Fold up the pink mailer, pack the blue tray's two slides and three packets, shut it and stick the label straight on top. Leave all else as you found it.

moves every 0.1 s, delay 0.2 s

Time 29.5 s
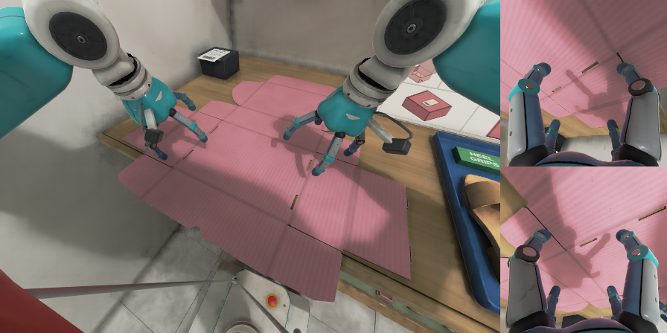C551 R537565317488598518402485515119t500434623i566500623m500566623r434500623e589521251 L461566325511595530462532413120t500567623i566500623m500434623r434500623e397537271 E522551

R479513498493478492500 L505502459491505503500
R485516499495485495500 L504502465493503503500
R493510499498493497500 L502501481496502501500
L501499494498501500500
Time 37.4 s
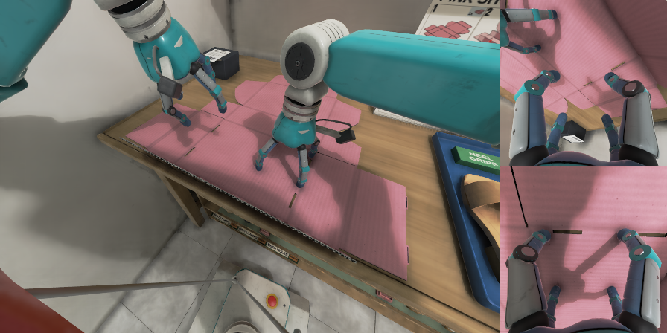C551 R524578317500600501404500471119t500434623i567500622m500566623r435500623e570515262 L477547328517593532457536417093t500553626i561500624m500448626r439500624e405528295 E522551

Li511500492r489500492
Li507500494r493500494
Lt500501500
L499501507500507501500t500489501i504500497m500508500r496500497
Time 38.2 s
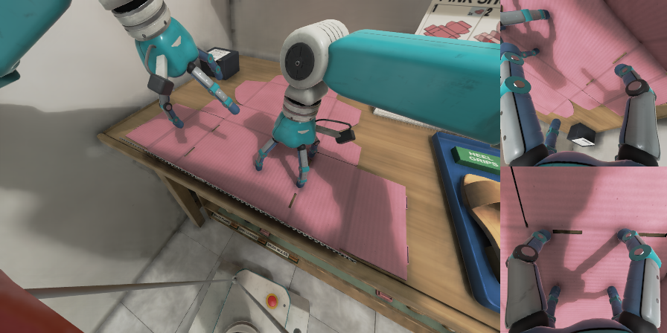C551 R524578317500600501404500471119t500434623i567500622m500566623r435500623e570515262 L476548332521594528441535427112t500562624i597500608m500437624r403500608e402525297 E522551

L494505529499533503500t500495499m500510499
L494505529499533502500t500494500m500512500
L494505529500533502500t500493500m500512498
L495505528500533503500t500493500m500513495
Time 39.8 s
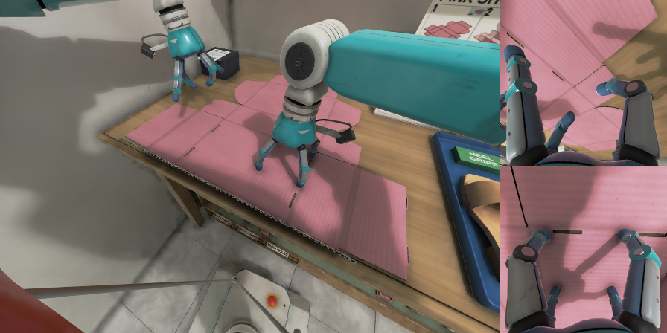C551 R524578317500600501404500471119t500434623i567500622m500566623r435500623e570515262 L469560368522597488415525547046t500532614i593500611m500473611r407500611e412505318 E522551

L500509506500501500500t500500499i504500497m500499500r496500497
L500509506t500501500i502500498r498500498
L500509506
L500509506i503500497r497500497
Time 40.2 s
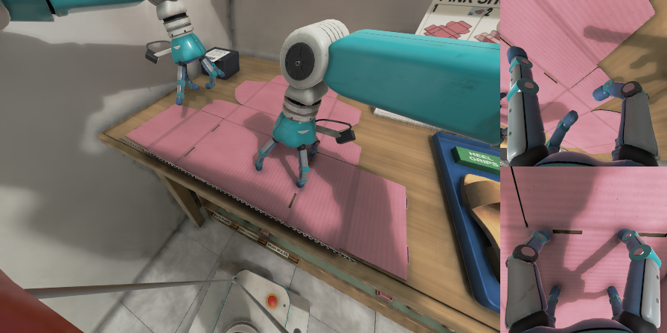C551 R524578317500600501404500471119t500434623i567500622m500566623r435500623e570515262 L468563370522597488416525548036t500527611i593500612m500478609r407500612e415505318 E522551

L499509506i502500498r498500498
L499510506i502500498r496500496
L500510505
L500509505
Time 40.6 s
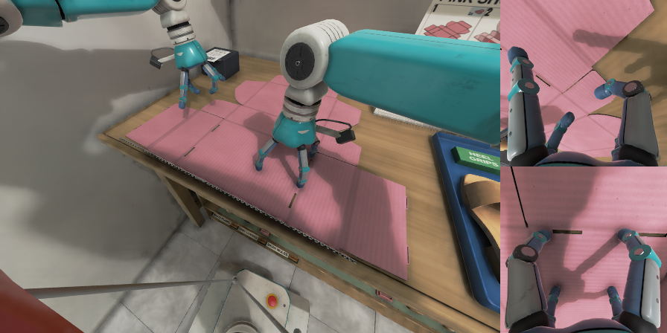C551 R524578317500600501404500471119t500434623i567500622m500566623r435500623e570515262 L468567372522597488416525548044t500528611i592500613m500472611r408500613e418506319 E522551

L499509506
L500507505
hold
L500500501
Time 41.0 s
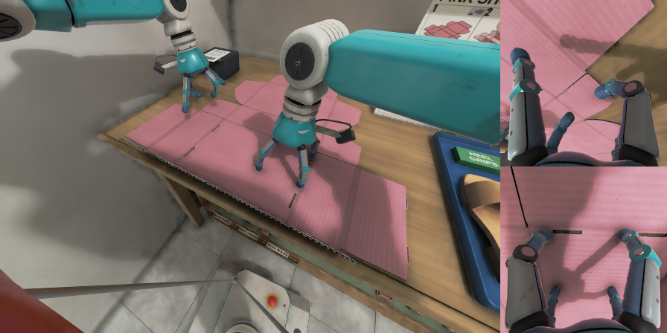C551 R524578317500600501404500471119t500434623i567500622m500566623r435500623e570515262 L468572374521597488416525548044t500528611i590500614m500472611r408500612e421507319 E522551

hold
hold
L500511503
L499520504
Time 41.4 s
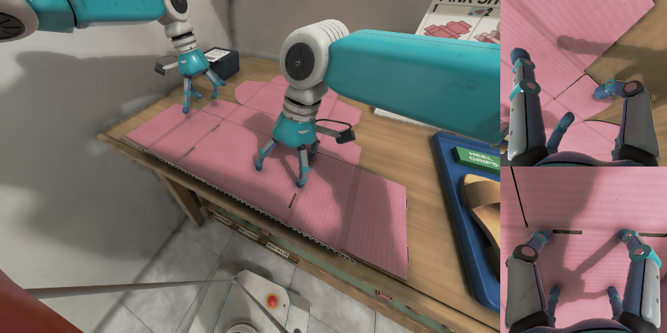C551 R524578317500600501404500471119t500434623i567500622m500566623r435500623e570515262 L468572374521597488416525548044t500528611i590500614m500472611r408500612e422507319 E522551

L500515502
L500504501
hold
hold
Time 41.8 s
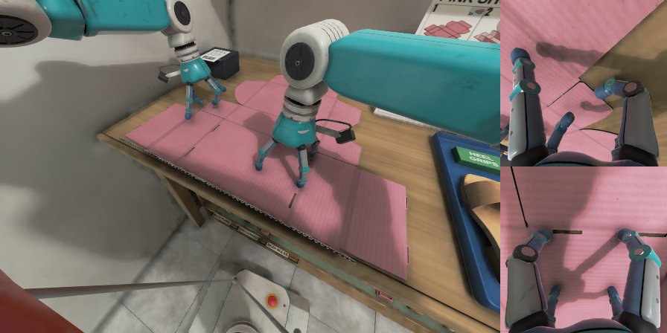C551 R524578317500600501404500471119t500434623i567500622m500566623r435500623e570515262 L468577375522597488416525548044t500528611i590500614m500472611r408500612e425508319 E522551

L500502501
L500504501
L501505501
L500505501
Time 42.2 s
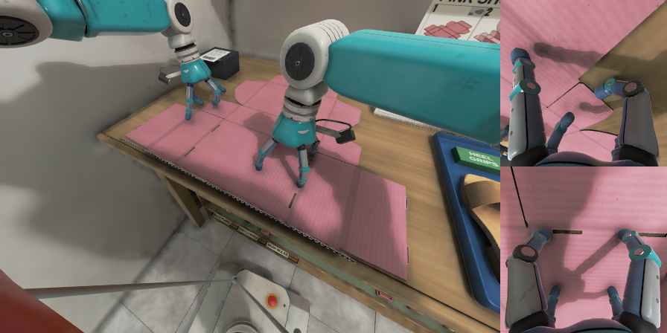C551 R524578317500600501404500471119t500434623i567500622m500566623r435500623e570515262 L468578375521597488416525548044t500528611i590500614m500472611r408500612e425508319 E522551

L500505501
L500506501
L500500500
L500499500
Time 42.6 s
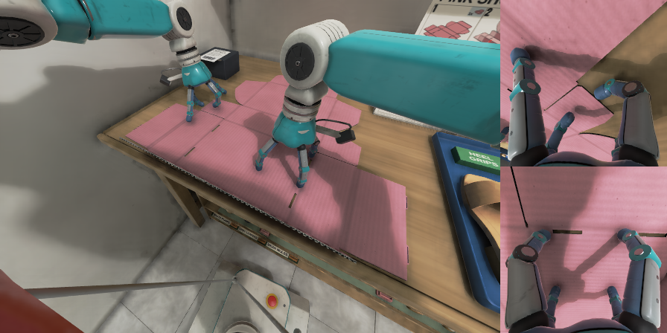C551 R524578317500600501404500471119t500434623i567500622m500566623r435500623e570515262 L468580376521597488416524548043t500528611i590500614m500472611r408500612e427508319 E522551

hold
hold
hold
hold
L501500500
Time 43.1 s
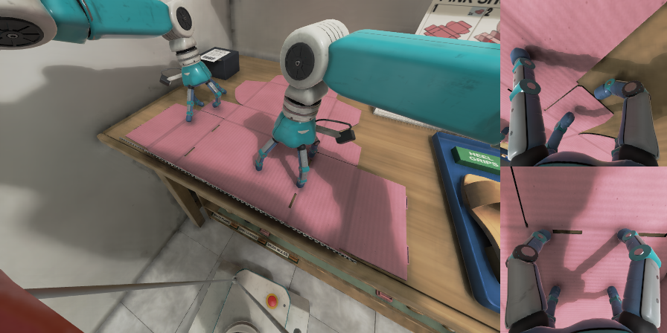C551 R524578317500600501404500471119t500434623i567500622m500566623r434500623e570515262 L468579375521597488416524548043t500528611i590500614m500472611r408500612e427509319 E522551

L502500499
L503500499
L504500499
L504500498
L504500498
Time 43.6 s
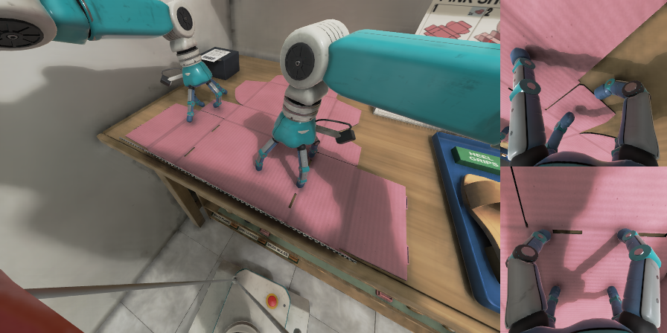C551 R524578317500600501404500471119t500434623i567500622m500566623r434500623e570515262 L468579375521597488416525548044t500528611i590500614m500472611r408500612e427509319 E522551

L504500498
L504500498
L504501499
L504501499t500497499
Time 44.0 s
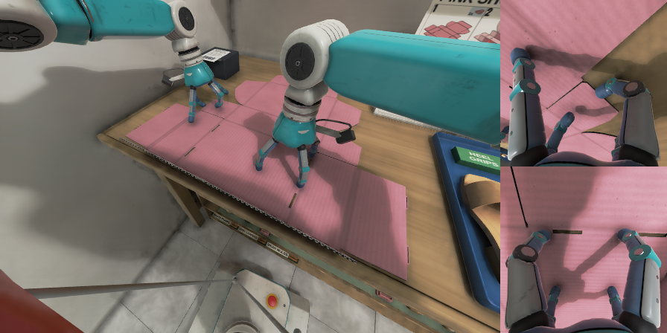C551 R524578317500600501404500471119t500434623i567500622m500566623r434500623e570515262 L470579374521597488416524548046t500530611i590500614m500472611r408500612e427509319 E522551

Lt500496499
hold
Lt500495499
Lt500494499
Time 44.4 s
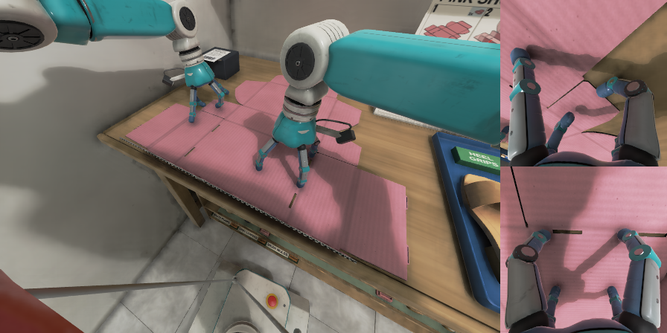C551 R524578317500600501404500471119t500434623i567500622m500566623r434500623e571515262 L470579374521597488415524548047t500531611i590500614m500472611r408500612e427509319 E522551

hold
L503500499t500493499
L503498499499500500500t500493499
L503496499499500499500t500493499
L503494499498500497500t500493498
L504493498498500496500t500492497
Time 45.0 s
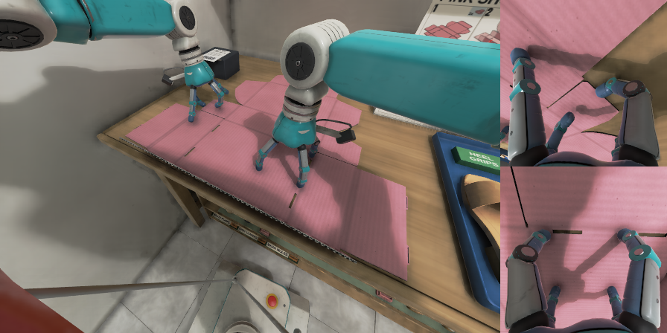C551 R524578317500600501404500471119t500434623i567500622m500566623r434500623e571515262 L470579374520597488415523548046t500530612i590500614m500472611r408500612e427509319 E522551

L504492498497500496500
L505491498497500495500t500492496
L505490498496500494500t500492496
L506489498496500493500t500492496
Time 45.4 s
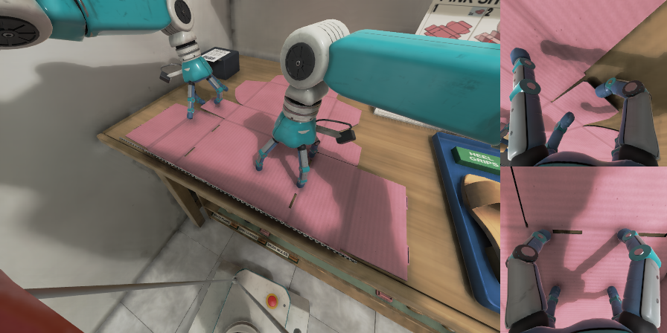C551 R524578317500600501404500471119t500434623i567500622m500566623r434500623e571515262 L470576374525596486416529547045t500530613i590500614m500472611r408500612e425508319 E522551

L506487497495500491500
L507486497495501491500t500492497
L507486497495501492500
L508485497496500493500
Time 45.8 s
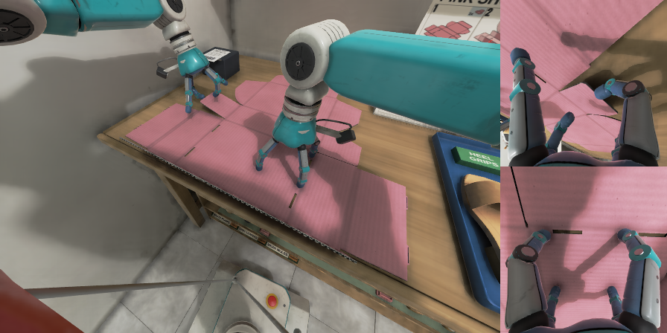C551 R524578317500600501404500471119t500434623i567500622m500566623r434500623e571515262 L471570374534592481420539545043t500528610i590500614m500472611r408500612e424507319 E522551

L509485496496500494500t500496500
L507488497497500495500t500499501
L504493499t500501502
L502498500t500503502
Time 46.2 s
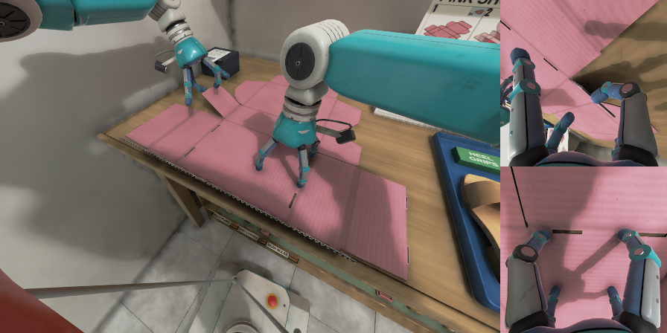C551 R524578317500600501404500471119t500434623i567500622m500566623r434500623e570515262 L473564372542588476424548543038t500522608i590500614m500472611r408500612e423506320 E522551

Lt500505502
Lt500505501
L499500501500500501500
L496500503502500503500
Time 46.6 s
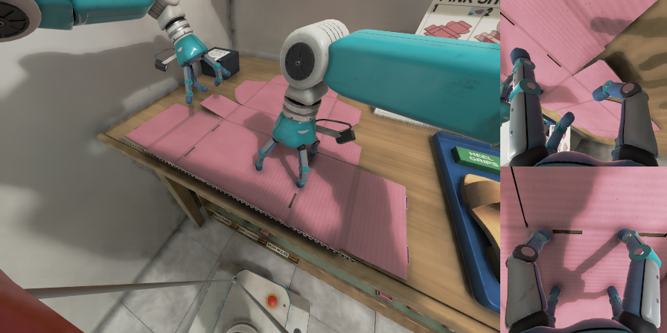C551 R524578317500600501404500471119t500434623i567500622m500566623r434500623e570515262 L474563372543587475424550542041t500526611i590500614m500472611r408500612e423506320 E522551

L493506505504500506500
L489521507506500511500
L489532507507500513500
L493534505507500513500
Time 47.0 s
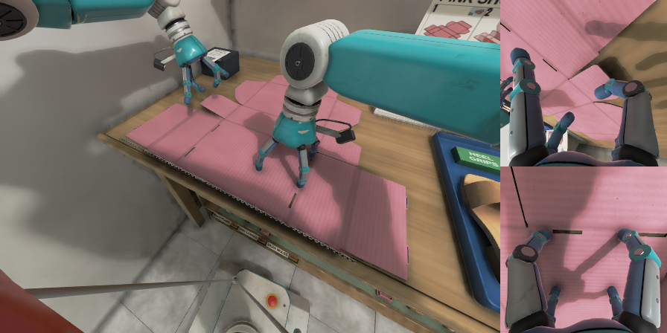C551 R524578317500600501404500471119t500434623i567500622m500566623r434500623e570515262 L471565373538590479421543544044t500528611i590500614m500472611r408500612e422506320 E522551

L496528503506500511500
L499515502
hold
hold
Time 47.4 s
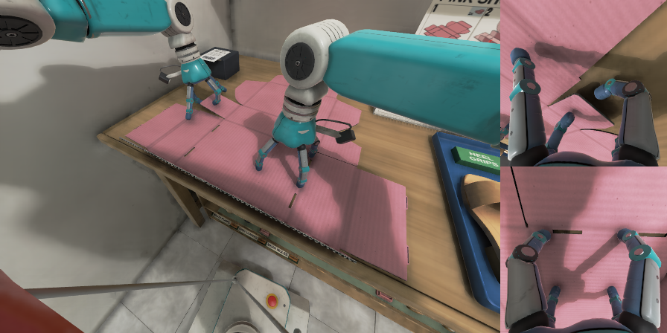C551 R524578317500600501404500471119t500434623i567500622m500566623r434500623e570515262 L468578375521597487415525547044t500528611i590500614m500471611r408500612e426508319 E522551

L504496498499500498500
L508494495498500497500
L510496494
L511497495499500498500
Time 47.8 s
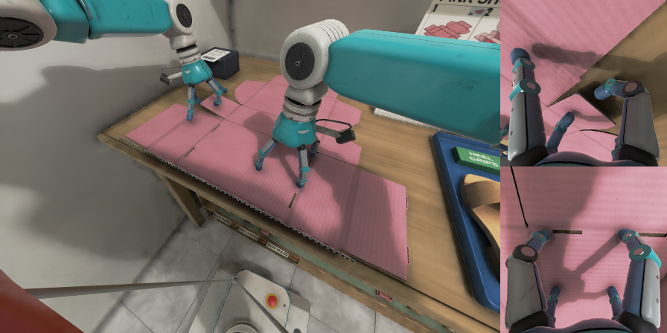C551 R524578317500600501404500471119t500434623i567500622m500566623r434500623e570515262 L469578375523597487416526547044t500528611i590500614m500471611r408500612e426509319 E522551

L512489495496500492500
L512479494492500486500
L512473493491500486500
L514472492493500489500
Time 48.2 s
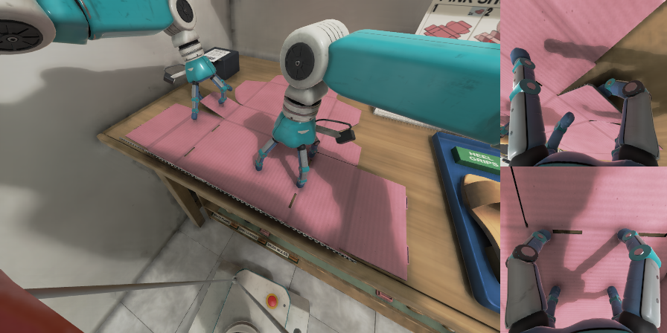C551 R524578317500600501404500471119t500434623i567500622m500566623r434500623e570515262 L474574372531594483418535546044t500529611i590500614m500471611r408500612e426509318 E522551

L519475490498500494500
L522479488502500498500t500499500
L525485485505500501500
L527491484507500502500
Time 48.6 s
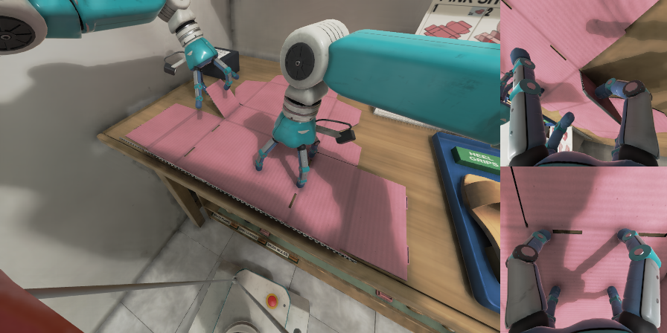C551 R524578317500600501404500471119t500434623i567500622m500566623r434500623e570515262 L482563368543587477424549543045t500529611i590500614m500471611r408500612e423509318 E522551

L529497484508500502500
L529501484507500501500e502506496
L528507484505500498500
L526512486502500496500
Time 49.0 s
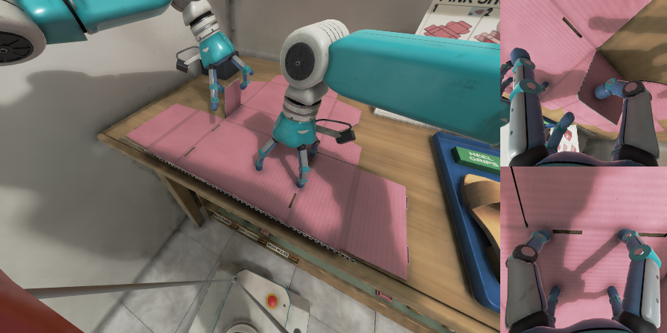C551 R524578317500600501404500471119t500434623i568500622m500566623r434500623e570515262 L493560361541590487423542548044t500529611i590500614m500471611r408500612e422512316 E522551

L523517487t500498500
L521521489
L517525491
R502513496t500505502i491500503m500492502r507500502 L513525493
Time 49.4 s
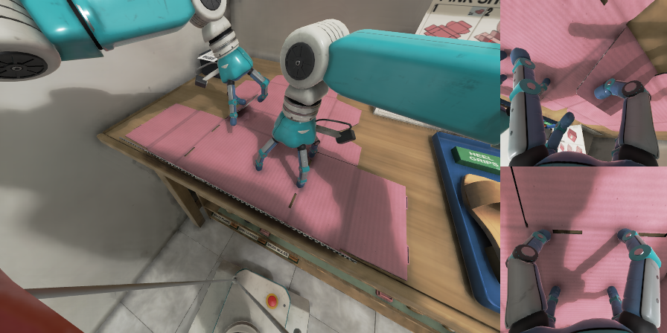C551 R524578317500600501404500471119t500434623i568500622m500566623r434500623e570515262 L504566355544589489424543549043t500528611i590500614m500471611r408500612e425516314 E522551

R503499491t500518502i472500503m500472502r527500502 L505505497501499501500t500501500
R505482486t500534500i450500497m500450496r549500496 L499482501503499503500
R505466485500501500500t500543494i439500485m500439484r561500485 L495468503505499505500
R503458485t500490498i515500498m500516498r484500498 L495467501505499505500t500501500
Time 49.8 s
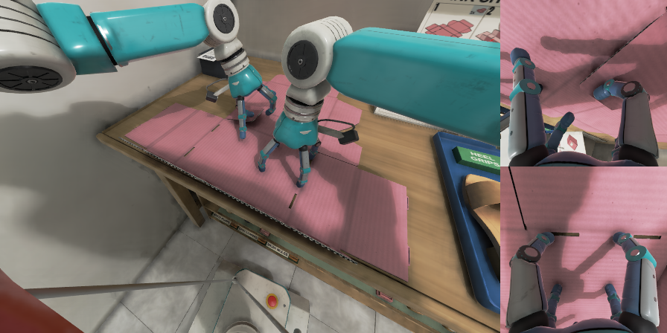C551 R524576314500600500404500471095t500444625i553500625m500553625r447500625e572516261 L508571352543590490423541549043t500527611i590500614m500471611r408500612e430519311 E522551

R503459487500501499500t500475500 L495469502504499505500
R502474492 L497481501
L499493500
hold
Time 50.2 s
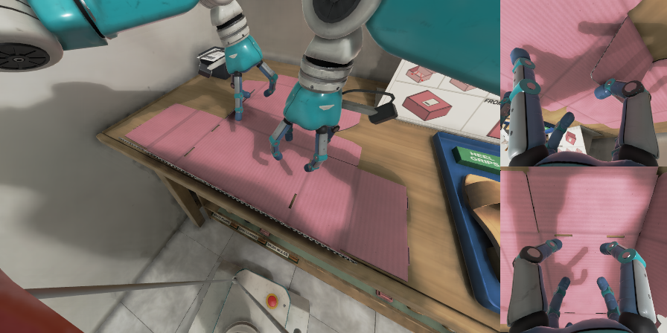C551 R526560309501600500404501472088t500446624i547500625m500547625r452500625e579514261 L506558353536593497420532550044t500529611i590500614m500471611r408500612e427514315 E522551

R500499499 L500499499
R500496499 L500497499
R499489498i501500500 L498491499501500501500
R499480495 L496484500503500502500
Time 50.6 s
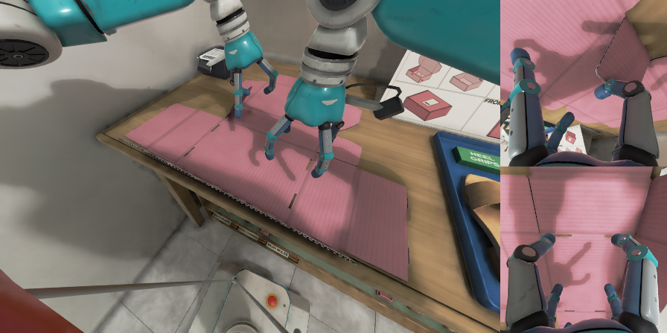C551 R526559308501600500404501472104t500441623i559500623m500559623r441500623e580513261 L506558353536593497420532550044t500528611i590500614m500471611r408500612e427513316 E522551

R501469491500501501500e512484507 L495476501504499503500
R502467489e516477510 L496474501503499504500
R502480492 L498483500
R500493497 L499495499501500501500
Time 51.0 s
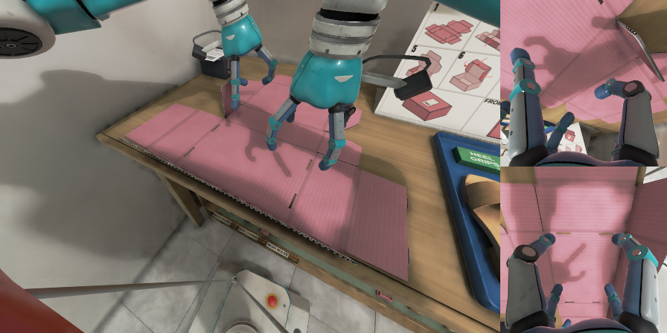C551 R526550306500600500404500473105t500440623i559500623m500559623r441500623e582510263 L505550354532595501418527551044t500529611i590500614m500471611r408500612e425511317 E522551

hold
R499499499500500499500
hold
hold
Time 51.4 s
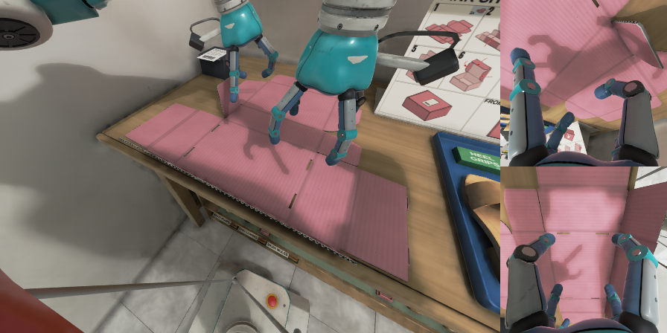C551 R526546305500600500404500473105t500440623i559500623m500559623r441500623e585506264 L504548354531595502418525551044t500529611i590500614m500471611r408500612e425509318 E522551

hold
hold
L500498498
hold
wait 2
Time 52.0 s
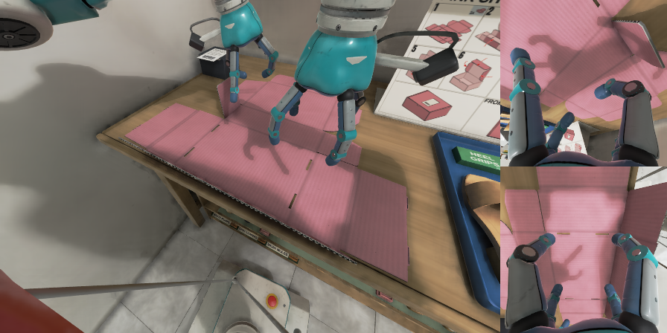C551 R526547305501600500404501473105t500440623i559500623m500559623r441500623e584506264 L504548354531595502418525551044t500529611i590500614m500471611r408500612e425509318 E522551

Lt500503503i502500498m500497503r498500498
Lt500514510i496500502m500486510r504500503
Lt500528513i489500507m500470513r512500508
Lt500536509i485500508m500462509r517500509
Lt500528503i489500505m500473503r514500507
Lt500518498i495500501m500483498r507500502
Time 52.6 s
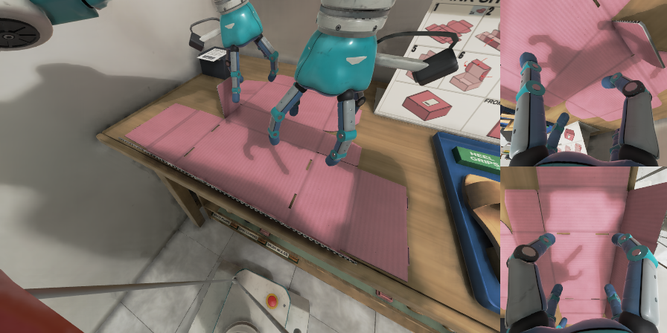C551 R526547305501600500404501473105t500440623i559500623m500559623r441500623e584506264 L504548354531595502418525551083t500548623i581500620m500452623r417500619e425509318 E522551

Lt500508498i500500499r501500499
Li502500498r498500498
Li503500497m500498500r496500497
Rt500499500i504500500m500502500r496500500 Li504500497r496500497
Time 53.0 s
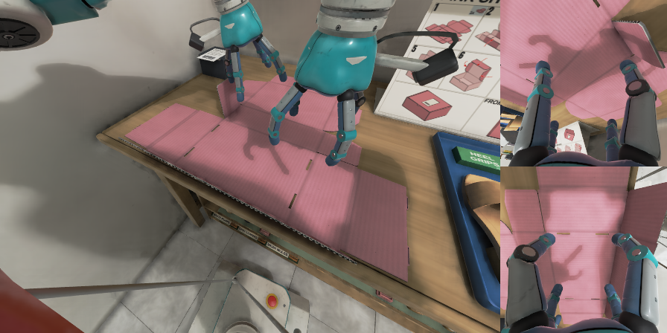C551 R526547305501600500404501473105t500440623i559500623m500559623r441500623e584506264 L504548354531595502418525551126t500572623i569500626m500429623r431500626e425509318 E522551

Rt500495501i511500498m500506501r487500498
Rt500491501i524500493m500510501r473500492
Rt500489500i532500486m500511500r473500490
Rt500492499i525500488r476500487
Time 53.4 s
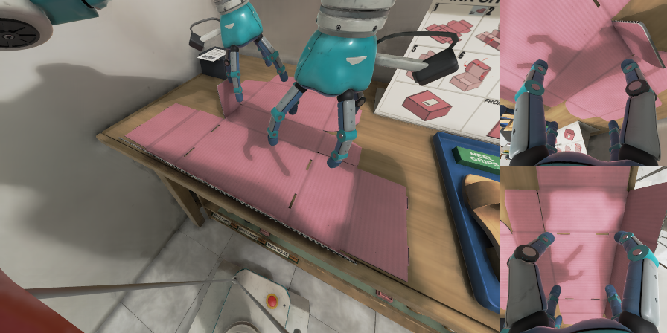C551 R526547305501600500404501473112t500437624i566500623m500563623r433500622e584506264 L504548354531595502418525551126t500573623i572500624m500427623r428500624e425509318 E522551

Ri514500491r486500491
Ri506500496
Rm500501500
R501499500t500502500m500498500 L499498498t500498500i498500500m500502500r501500500
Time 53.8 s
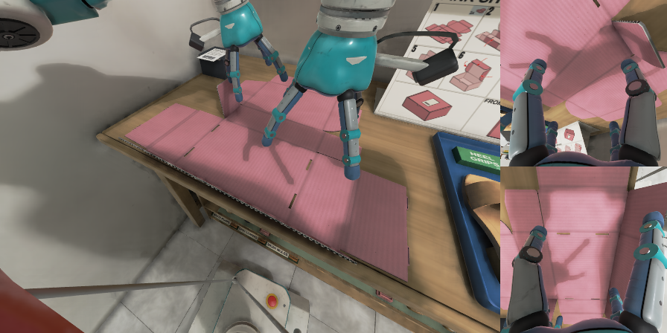C551 R526547305501600500404501473126t500428623i594500610m500572623r405500610e584506264 L504548354531595502418525551126t500573623i573500623m500427623r427500623e425509318 E522551

R513502505500509503500t500510500m500490500e515497497 L496499493501509503500t500489500i490500500m500510500r510500500
R529506511501522507500t500512500m500488500e529499489 L491500486503521508500t500487500i488500500m500512500r512500500
R540508515502529510500t500511500m500489500e533506482 L489500482504527511500t500489500i489500499m500511499r511500499
R543509516501531510500t500508500m500489500 L487500481504529512500t500493500i489500499m500510499r510500499
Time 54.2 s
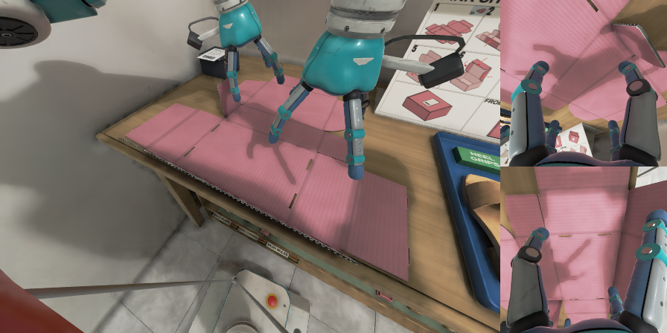C551 R530547306498600500402498483119t500434624i596500609m500566624r404500609e587505264 L503548352528596500422522559119t500566623i566500624m500434624r433500624e425508318 E522551

R541510516501531510500t500506500m500489500 L487502482504529512500t500495500i489500500m500511500r511500500
R538511516502531510500t500505500m500489500 L489504485504529512500t500495500i488500500m500512500r512500500
R532512512501525508500t500505500m500489500 L492506487503524510500t500495500i487500500m500512500r512500500
R521510508501517505500t500506500m500489497 L495506490502516507500t500494500i488500500m500512500r512500500
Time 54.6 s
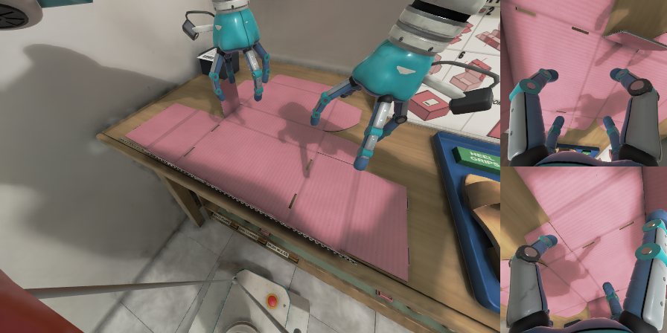C551 R548552314484598506406483528095t500444624i596500609m500553624r404500609e600509255 L497549344510599498452506588096t500556623i553500623m500447623r447500623e425504320 E522551

R511507505501509502500t500508500m500489494 L495506493501510504500t500492500i488500500m500512500r512500500
R507504503t500508499m500488490 L496505495t500491500i488500500m500512500r512500500
R506503502t500508498m500488490 L498505497500502501500t500491500i489500500m500511500r511500500
R505503501500500500500t500507496m500495495 L498505497t500490500i495500500m500505500r505500500
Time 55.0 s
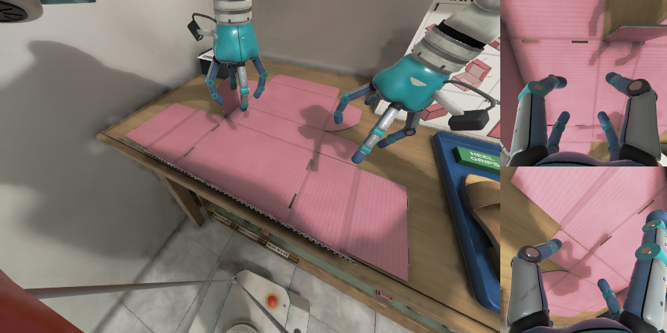C551 R556557318479597512416476548073t500452624i596500609m500539620r404500609e604513250 L495552341500600500473500596074t500548623i539500623m500461623r461500623e425503321 E522551

R504504501t500509494m500496497 L499505497t500488500i496500500m500504500r505500500
R503504501t500512491 L499506498t500493500r502500500
R503504501t500512495i499500501m500494497r501500501 L499506499t500490497i482500494m500519494r519500494
R504504501t500498501i500500499m500498499r500500499 L499506499t500496500i499500500m500501500r501500500
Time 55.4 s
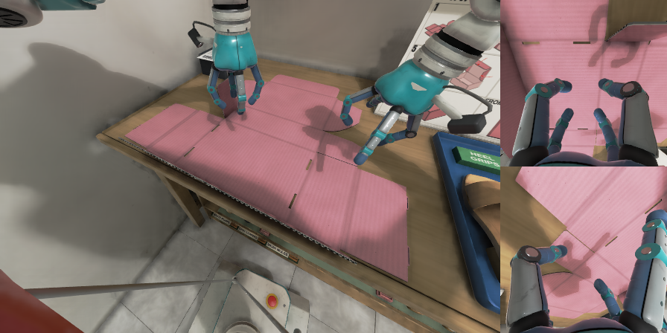C551 R558559318479597512416476548054t500463618i596500609m500530612r404500609e604513249 L494555340500600500474500596054t500535623i531500623m500469623r469500623e425504321 E522551

R503504501t500498500i500500499r500500499 L499506498t500489498i487500496m500513496r513500496
R503505501t500500496i501500499m500501501r499500499 L499507498t500500501i508500502m500492502r492500502
R503505501t500504495 L500507499
R503504501t500505497m500497499 L500507499
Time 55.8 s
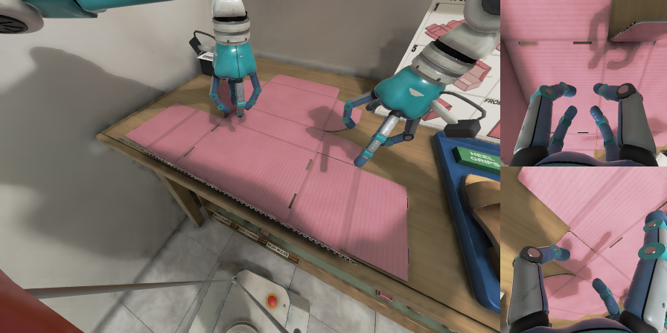C551 R560561319479597512416476548047t500467616i595500609m500528611r405500609e604514249 L494558339500600500474500596035t500526622i521500621m500478621r478500621e425506320 E522551

R502504501t500509496i497500502m500485492r503500503 L500507499i504500501m500496501r496500501
R502505500t500501500i499500501m500500499r501500501 L500508499
R503505500t500501500m500503502 L500507500
R503505501t500496501m500509504r499500499 L500507500
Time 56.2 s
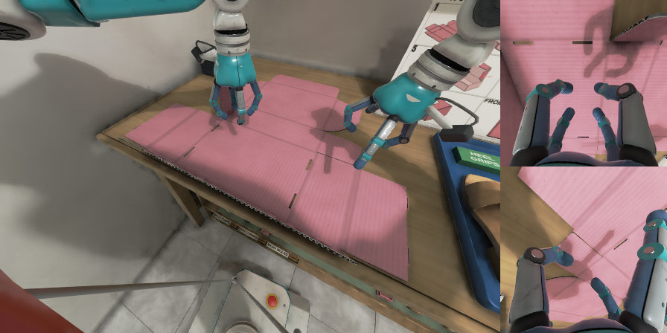C551 R561564320479597512416476548032t500475610i595500609m500521608r404500609e604514249 L494562339500600500474500596046t500529623i529500623m500471623r471500623e425507319 E522551

R503505501m500505502 L499507499
R503505501 L499507499
R503505501 L500508499
R502505501 L500508499
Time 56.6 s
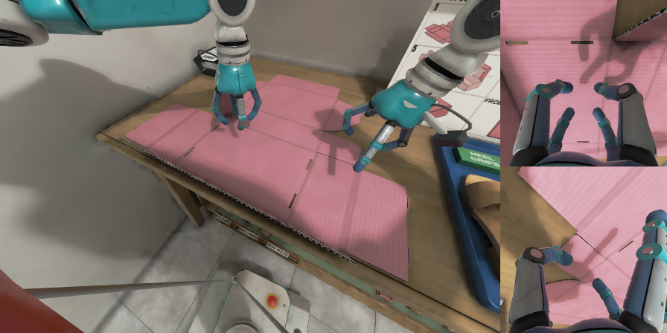C551 R562566321479597511416476548043t500472611i596500609m500528611r404500609e603515248 L494566339500600500474500596046t500530623i529500623m500471623r470500623e425509318 E522551

R502505500 L500507499
R502505500 L500507499
R503505501 L500507499
R503505501 L500507500
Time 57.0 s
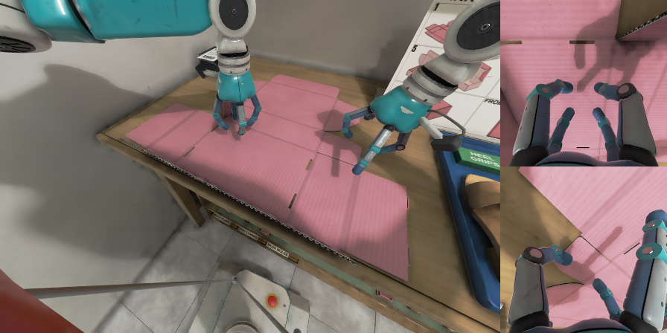C551 R564569321479597511416476548043t500471611i596500609m500528611r404500608e603515248 L494570339500600499474500596046t500530623i529500623m500471623r470500623e426510317 E522551

R502503500 L499505500
R500500500
hold
hold
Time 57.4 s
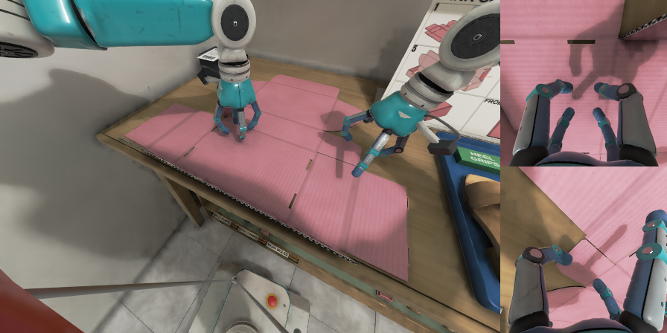C551 R565572322479597511415476548043t500471611i596500609m500528611r404500608e602516248 L494573339500600500474500596046t500530623i529500623m500471623r470500623e426511317 E522551

L501506500
L502512500
L502509500
hold
